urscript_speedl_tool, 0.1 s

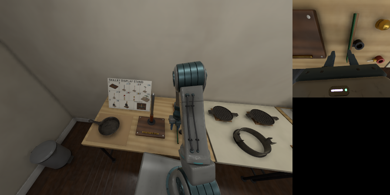R 226 729 370, -1 97 -22, 100 0 -3, 40. Base. Camera 792, 0 71 70, 100 0 0

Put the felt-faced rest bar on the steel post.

speedl(in_tool([0.071, 0.049, -0.008, 0.04, 0.00, 0.17]), a=5)
rq_move(163)
set_base([0.000, 0.000, 0.00])
